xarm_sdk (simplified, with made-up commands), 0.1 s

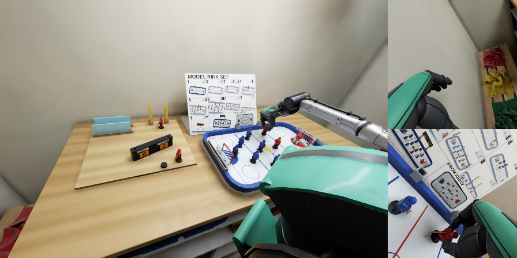R 265 -774 80, -13 -30 -95, 89 -45 1, 8, tips 15 30 124, 16 61 126, 6 45 62, -10 43 56, -22 42 51. L 314 463 233, 0 0 -100, -100 0 0, 96, tips 15 12 123, 21 -106 124, 4 -106 125, -13 -107 122, -28 -104 102. Base. Head -46 29. Camera 126 -65 441, 54 -63 -56, -71 -70 10
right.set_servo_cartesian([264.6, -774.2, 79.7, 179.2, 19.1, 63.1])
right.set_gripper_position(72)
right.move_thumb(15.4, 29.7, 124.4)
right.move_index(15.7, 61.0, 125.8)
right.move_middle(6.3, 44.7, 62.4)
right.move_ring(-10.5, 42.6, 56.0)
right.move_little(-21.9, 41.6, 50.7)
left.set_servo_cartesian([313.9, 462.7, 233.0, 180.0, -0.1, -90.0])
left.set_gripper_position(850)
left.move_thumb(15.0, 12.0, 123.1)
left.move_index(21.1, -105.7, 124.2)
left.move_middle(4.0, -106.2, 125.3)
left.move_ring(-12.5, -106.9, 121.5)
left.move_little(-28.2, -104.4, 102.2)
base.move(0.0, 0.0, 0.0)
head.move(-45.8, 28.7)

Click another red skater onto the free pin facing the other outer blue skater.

right.set_servo_cartesian([264.6, -774.3, 72.4, 179.1, 19.1, 63.1])
right.set_gripper_position(0)
right.move_thumb(17.0, 45.9, 119.7)
right.move_index(18.4, 44.5, 120.2)
right.move_middle(6.3, 44.7, 62.3)
right.move_ring(-10.7, 42.8, 55.6)
right.move_little(-21.5, 41.6, 50.7)
left.set_servo_cartesian([314.1, 462.8, 232.9, 180.0, -0.1, -90.0])
base.move(0.0, 0.1, 0.0)
head.move(-45.6, 28.6)
